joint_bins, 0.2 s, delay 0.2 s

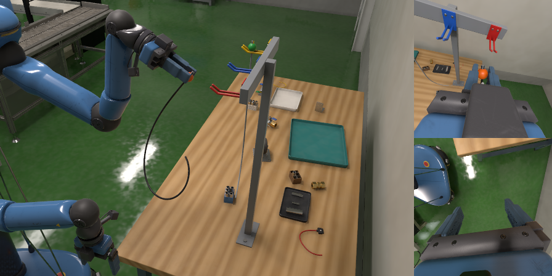R joints -27 36 67 1 -101 103, 585 41 136, 2 3 -100, 97 23 3, 94. L joints 15 60 110 8 -106 5, 690 348 662, 90 10 -43, 16 -98 10, 23. Torso joints 687. Base. Camera 1196 -358 1087, -43 69 -59, 84 54 2

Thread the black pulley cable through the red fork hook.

128 128 128 128 128 128 255 126 132 117 126 135 121 0 128 128 128 128
